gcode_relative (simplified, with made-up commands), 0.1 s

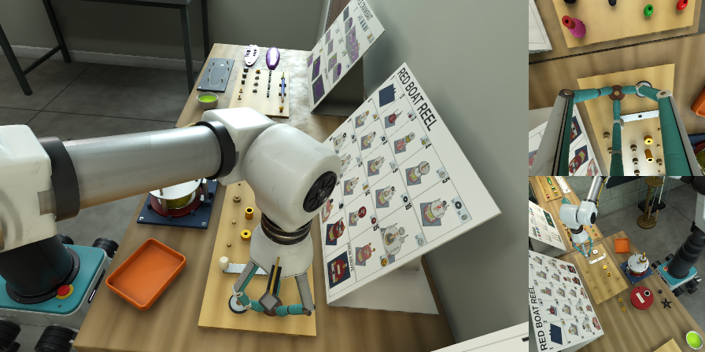R 686 -224 21, 0 0 -100, -79 62 0, 22, tips 0 -16 198, 15 9 199, -16 9 199. Base. Camera 662 -470 530, -2 73 -68, 99 8 6

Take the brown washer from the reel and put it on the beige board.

G91 G1 X0.0 Y0.0 Z0.0 A0.0 B0.0 C0.0 S30.8
M100 (thumb) 0.0 -3.1 0.5
M100 (index) 3.0 1.9 0.5
M100 (middle) -3.0 1.9 1.0
